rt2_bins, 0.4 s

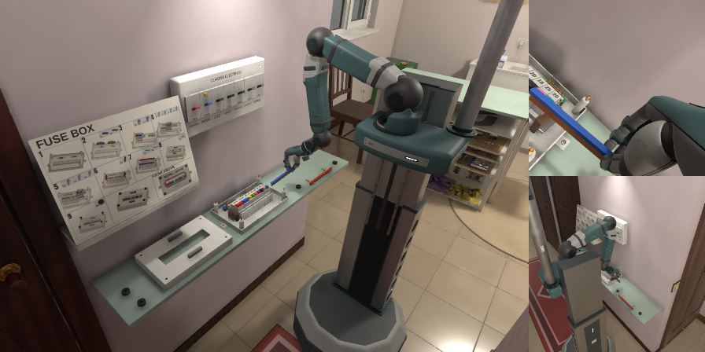R 69 -398 129, -2 -9 -100, 1 -100 9, 4, tips 15 38 125, 21 57 126, 4 57 125. Base. Camera 1108 341 936, -63 -54 -56, -66 75 3

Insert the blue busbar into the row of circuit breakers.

0 121 128 127 128 128 129 255 128 128 128 128 128 128 128 128 128 200 128 128
